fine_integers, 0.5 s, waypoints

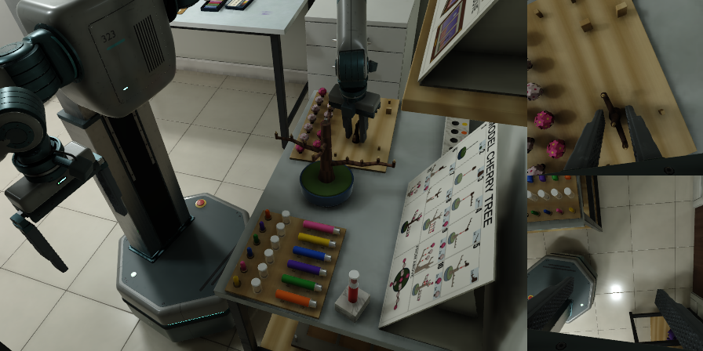R 382 -399 288, 0 0 -100, 0 -100 0, 128. L 557 326 32, 0 18 -98, 100 1 0, 33. Camera 950 -577 868, -46 54 -71, 82 55 -11
38245,-39888,28762,31411,-6,-31,12800,55704,32607,3207,-21211,-21352,-1916,3337

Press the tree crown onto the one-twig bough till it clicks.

38228,-39917,28772,31408,-7,-11,12800,55734,32634,3023,-21263,-21411,-1914,37
